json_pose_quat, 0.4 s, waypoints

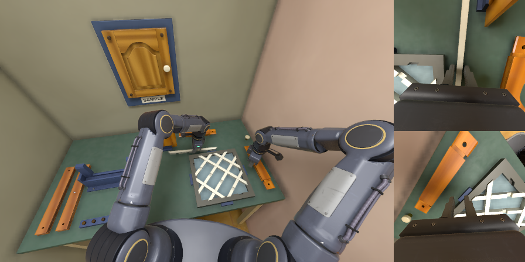R 483 -240 81, 0 0 -100, -88 48 0, 23. L 577 86 23, -4 20 -98, 98 22 0, 23. Base. Camera 53 8 769, 67 7 -74, 11 -99 0
{"right": {"position": [0.483, -0.240, 0.081], "rotation": [0.000, -0.511, 0.860, 0.000], "gripper": 0.023}, "left": {"position": [0.577, 0.086, 0.023], "rotation": [0.081, -0.621, -0.777, -0.067], "gripper": 0.023}, "base": [0.000, 0.000, 0.000]}

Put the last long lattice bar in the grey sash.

{"left": {"position": [0.577, 0.087, 0.017], "gripper": 0.000}}
